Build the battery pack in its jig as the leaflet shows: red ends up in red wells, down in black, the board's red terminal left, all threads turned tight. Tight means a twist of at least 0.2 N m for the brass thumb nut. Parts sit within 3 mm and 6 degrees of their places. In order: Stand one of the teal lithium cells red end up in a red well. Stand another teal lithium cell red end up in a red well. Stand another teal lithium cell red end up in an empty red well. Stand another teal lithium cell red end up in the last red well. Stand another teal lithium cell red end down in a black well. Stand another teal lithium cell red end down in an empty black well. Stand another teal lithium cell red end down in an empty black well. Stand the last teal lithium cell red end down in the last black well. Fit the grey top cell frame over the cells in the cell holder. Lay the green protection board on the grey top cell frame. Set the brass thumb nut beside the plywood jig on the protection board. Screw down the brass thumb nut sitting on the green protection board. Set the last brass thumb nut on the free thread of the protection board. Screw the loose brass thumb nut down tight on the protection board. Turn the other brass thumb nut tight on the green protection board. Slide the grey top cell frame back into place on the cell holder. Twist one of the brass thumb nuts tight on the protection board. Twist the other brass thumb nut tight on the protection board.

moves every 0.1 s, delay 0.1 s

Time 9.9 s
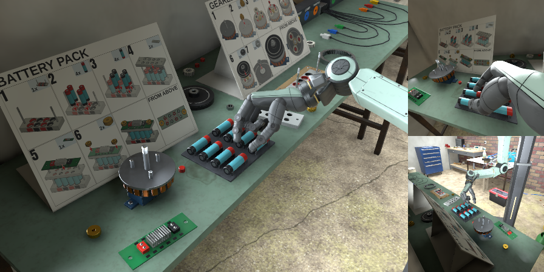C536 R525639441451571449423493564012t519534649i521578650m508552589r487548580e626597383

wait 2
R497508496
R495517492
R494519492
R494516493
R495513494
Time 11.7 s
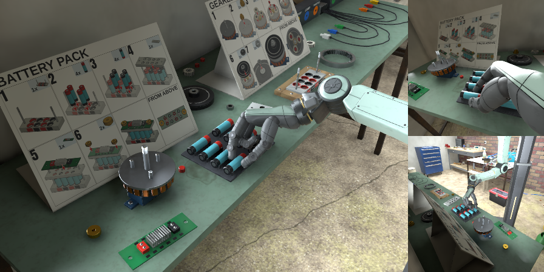C536 R521648436451572450423492564006t519539649i521575650m508552589r487548578e627597383

Rt500499500i500501500
Rt500504499i500497499m500500499r500500501
Rt501508497i501492497m500500496r500501498
Rt501512496i502489497r500500497
Rm500500496r500500497
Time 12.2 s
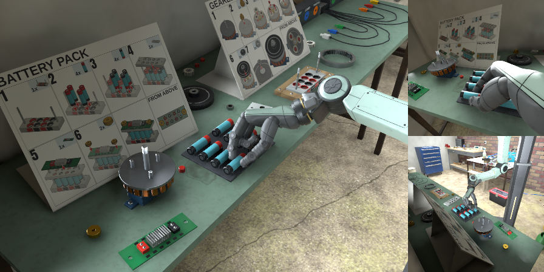C536 R521648436451572450423492564002t520542648i521573649m508553587r486549576e627597383

Rm500500496r500500497
Ri501490497m500500496r500501497
Rm500500496r500501497
Rm500500496r500501497
Rt500508498i501493498m500500498
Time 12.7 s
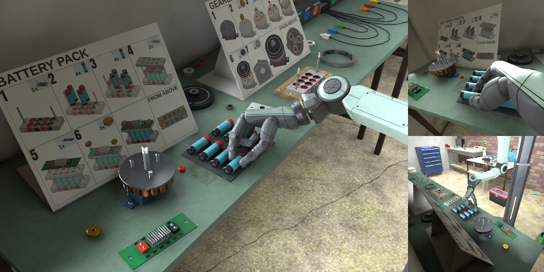C536 R521648436451571449423492564002t520542648i521573649m508553581r486550571e627597383

R500502498t500503499i500497499m500500501r500500501
R500500498t500499500i500501500m500500503
Rm500500502
R500500499t500499500
R500501499502500498500t500499500i500501500
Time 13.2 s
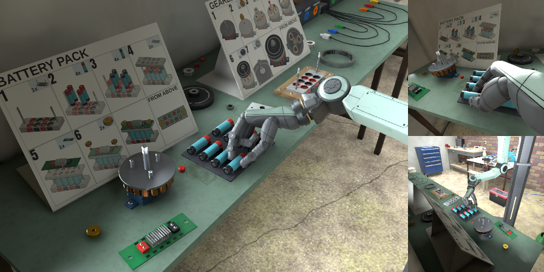C536 R521648436451571449423493564004t520541648i521575650m508553582r486550572e627597383

R500501499503500497500t501498500
R499500498504500497500i500501500
R499498498504501497500t500499500
R499497498504501496500
R499497499504500496500
